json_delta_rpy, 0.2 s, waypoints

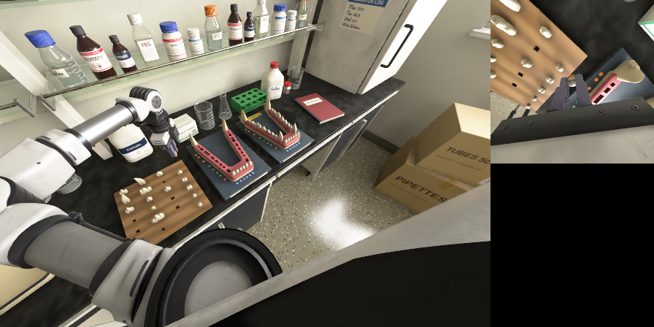R 744 94 126, 0 0 -100, 95 -32 0, 14. Base. Camera 240 -25 611, 57 -21 -79, -34 -94 0

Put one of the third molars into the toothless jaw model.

{"arm": {"position": {"x": 24.0, "y": -36.3, "z": -1.0}, "rotation": {"roll": -0.1, "pitch": -0.5, "yaw": -17.0}, "grip": 0.09}, "base": {"forward": -0.1, "left": 0.1, "turn_left": 0.0}}
